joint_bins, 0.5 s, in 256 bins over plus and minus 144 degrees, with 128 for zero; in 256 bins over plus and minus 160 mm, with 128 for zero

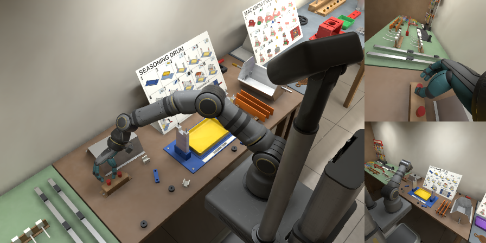R joints -13 52 25 74 30 39 -47, 475 376 78, -35 20 -91, 51 86 0, 28, tips 13 19 105, 20 59 105, 5 60 105. Torso joints 520. Base. Camera -234 685 1116, 50 -48 -72, -70 -71 -1

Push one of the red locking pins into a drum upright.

128 130 128 128 128 127 127 89 128 128 128 128 128 128 128 128 128 128 128 128 128
